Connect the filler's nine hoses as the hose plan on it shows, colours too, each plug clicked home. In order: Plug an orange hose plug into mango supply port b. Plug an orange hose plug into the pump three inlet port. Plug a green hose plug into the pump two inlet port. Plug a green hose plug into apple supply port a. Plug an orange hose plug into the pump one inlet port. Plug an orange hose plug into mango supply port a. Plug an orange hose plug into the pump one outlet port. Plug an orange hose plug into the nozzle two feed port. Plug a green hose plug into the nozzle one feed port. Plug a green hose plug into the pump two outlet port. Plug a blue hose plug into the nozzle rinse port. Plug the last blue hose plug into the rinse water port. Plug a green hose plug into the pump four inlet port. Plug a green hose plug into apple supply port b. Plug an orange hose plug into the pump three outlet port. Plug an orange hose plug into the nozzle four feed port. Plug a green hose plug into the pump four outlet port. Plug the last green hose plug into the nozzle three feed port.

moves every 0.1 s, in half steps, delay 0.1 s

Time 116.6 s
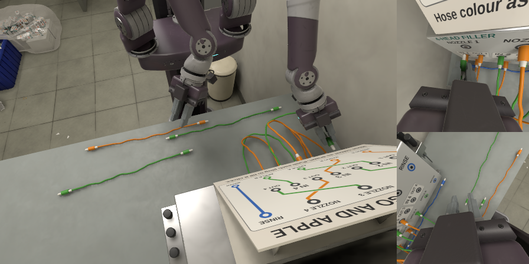C561 R477639332466582454420500560025e464540392 L590649319552572454415547478014e547555390

hold
L502498490500498500500
L504498478
L504498474
L504498478
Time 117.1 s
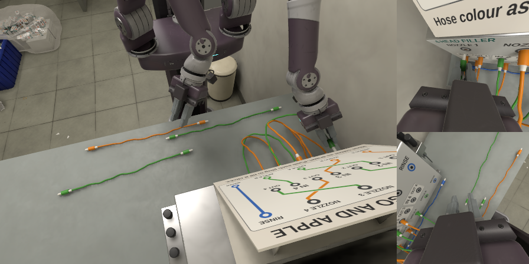C561 R477639332466582454420501560025e464540392 L591649316552572454415547478014e547557387

L503496482
L503496484
L503496480496500497500
L506496477
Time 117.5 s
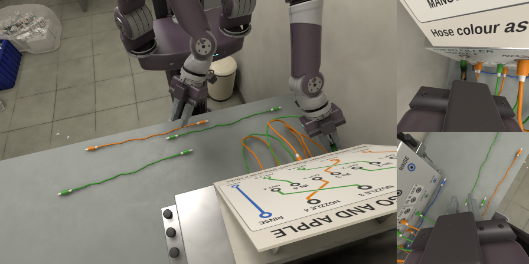C561 R477638332466582454420501560025e464540392 L592649313552572455415547478014e548559385

L506496475494500499500
L507494473
L507494473496502499500
L505492481498502498500
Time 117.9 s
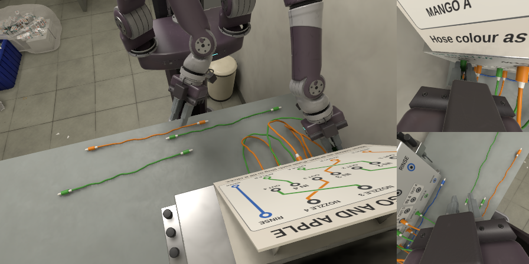C561 R477638332466582454420501560025e465540392 L593649311552572455415547477014e548560384

L505490481498502498500
L505490481498502500500
L502492486
L501494492
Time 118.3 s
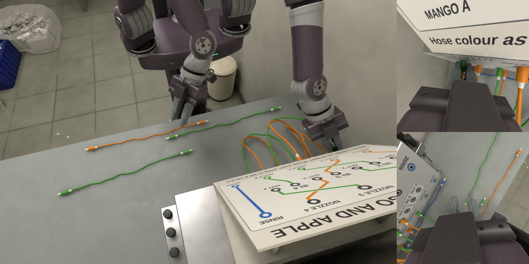C561 R477638332466582454420501560025e464540392 L593649311552574456415547478014e548560384

L500496498496502497500
L497496504
hold
hold
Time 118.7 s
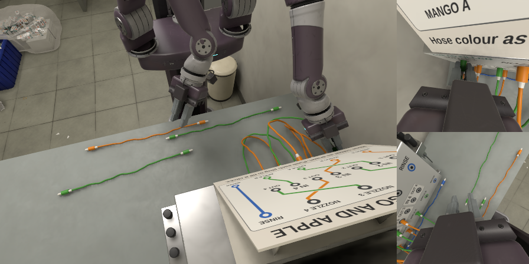C561 R477639331466582454420500560025e465540392 L593649311552572455415548478014e548559385

hold
L497496504498500500511
hold
hold
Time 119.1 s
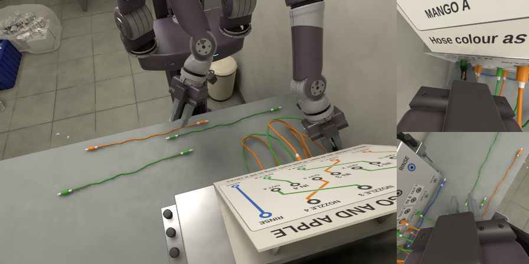C561 R477639332466582454420500560025e464540392 L593649311552572454415548477025e548559385

hold
R502506498498504500500
R508516491494512497500 L497496504
R515530482491520494500 L490486509
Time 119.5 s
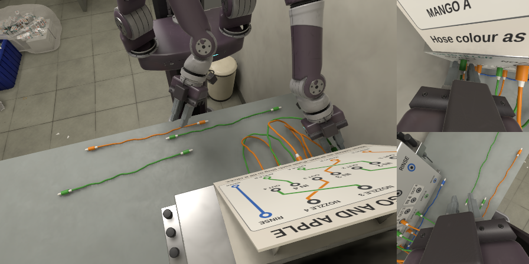C561 R477640331465582454422501562025e466541391 L592649311552572454415548477025e548559385

R522542475487526492500 L479470519500498502500
R527548472486530489500 L462456532499496506500
R529550470484530489500 L448444546496494510500
R527552470484530489500 L437456560493492515500
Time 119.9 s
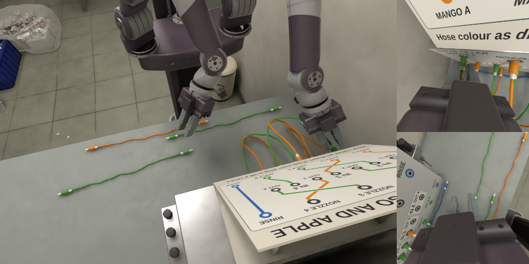C561 R482649326461580454436511576025e475550383 L587642316551573454414545476025e543551392

R527552470484530489500 L427484571492488521500
R529552470484532489500 L424512576492484525500
R530552469482532489500 L422522578489482527500
R527556470482530489500 L422524578489482529500
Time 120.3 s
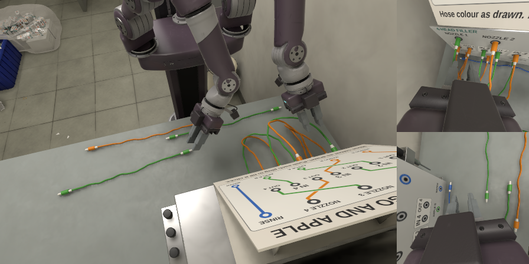C561 R488660319455578455456524586025e484563375 L573640330544577453411530465025e537543403

R525560474484528489500 L422524580489482529500
R519560481488524490500 L424528578491484529500
R510554491491516492500 L429536573491484529500
R502538498493508495500 L446544554492486523500
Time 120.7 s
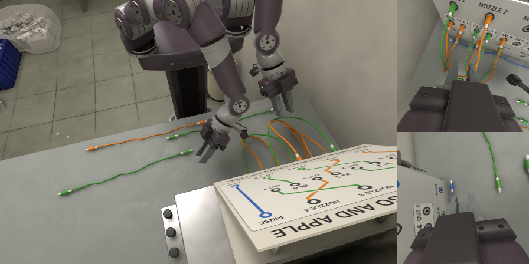C561 R493672314452576457475535590025e490576370 L557645345535580452412510453025e532542413

R500518502 L471548530495492515500
L488538510499496508500
R498500500500500500500 L495520503
R498498500
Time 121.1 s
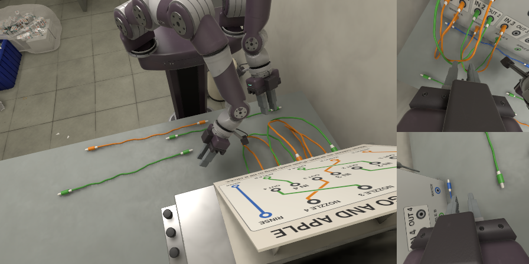C561 R493676314452576456477538590025e490578369 L552653350530582451415500448025e532547413

hold
hold
hold
L500498502
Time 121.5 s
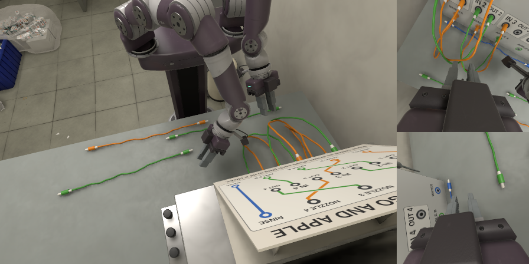C561 R493676314452576456477538590025e490578369 L552654350530582451415500448025e532547413

hold
L500498502
L500498502
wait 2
B500499500
B501490500
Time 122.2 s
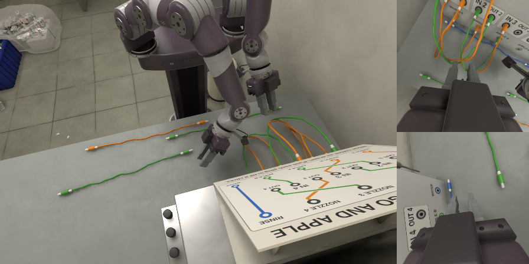C561 R493676314452576456477537590025e490578369 L552654350530582451415500448025e532547413

B502475500
B503462500
B503459500
B503466500
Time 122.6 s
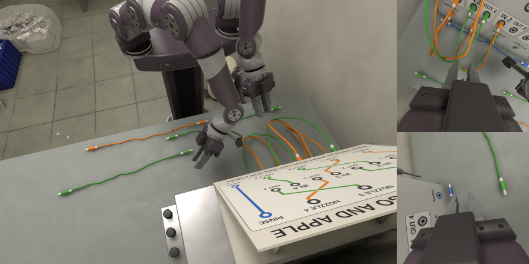C561 R483676310452576456477537590025e478578365 L542654347530582451415500448025e519547409

B501481500
hold
hold
hold
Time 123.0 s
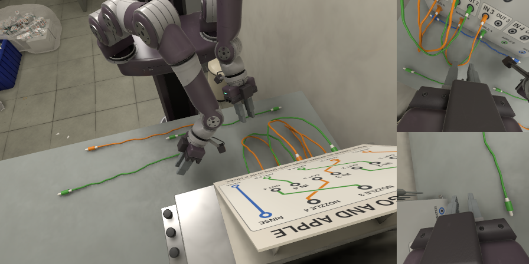C561 R476676308452576456477538590025e474578364 L535653344530582451415500448025e515547408

hold
hold
hold
hold
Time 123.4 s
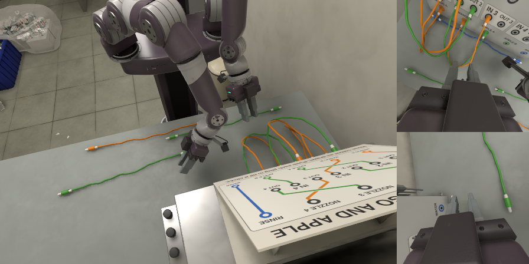C561 R476676308452576456477537590025e473578364 L535654344530582451415500448025e515547407

hold
R505494485 L502516502
R509492461 L498532502
R512490439 L498548500
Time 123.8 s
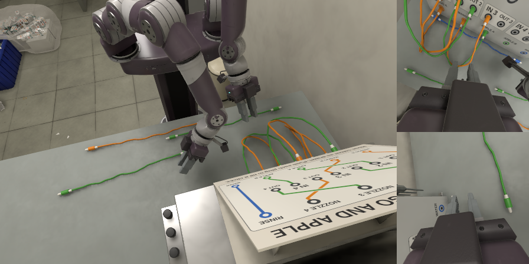C561 R477676306452576456477537590025e473580362 L535656345530582451415500448025e515549406

R516494430 L498554502
R514520440 L498548502
R511548459 L497536504
R506552477498498500500 L497518504
